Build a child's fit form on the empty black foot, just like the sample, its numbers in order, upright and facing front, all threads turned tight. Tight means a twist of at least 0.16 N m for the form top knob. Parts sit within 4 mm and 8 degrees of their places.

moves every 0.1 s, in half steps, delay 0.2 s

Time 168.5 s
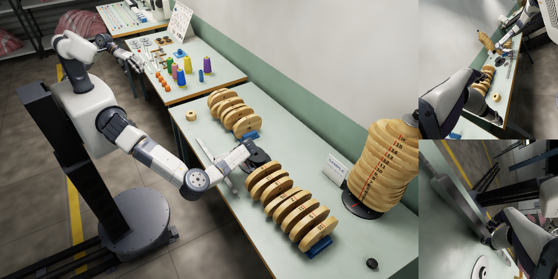C544 R502746450480589542411501455016t514530626i520561627m504561627r490540560l479539555e478690387 L388670563530594483418534546096t515512623i521394624m504394625r487393622l472396602e292683577

R492448506491498474500
R490446507494496470500
R490446510496494466500
R490450510496492463500
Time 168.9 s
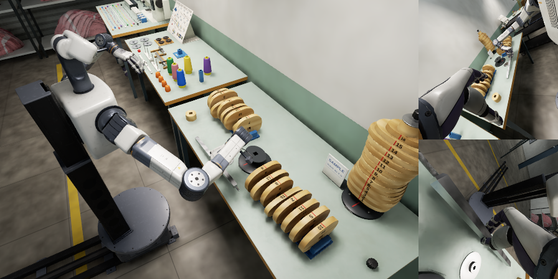C544 R500736451496593536413514453016t514530626i520561627m504561627r490540560l479539555e478684383 L388670563530594483418534546096t515512623i521394624m504394625r487393622l472396602e292683577

R489454508499492464500
R489458508502492464500
R489460508502490464500
R490464510501488467500
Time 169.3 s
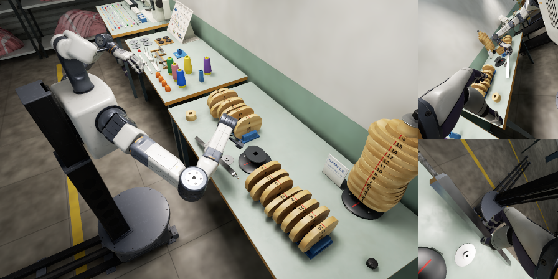C544 R499726453519592535423536448016t514530626i520561627m504561627r490540560l479539555e478678379 L388670563530594483418534546096t515512623i521394624m504394625r487393622l472396602e292683577

R490468510502488472500
R493472507501490474500
R493478505502492479500
R495484503502494486500
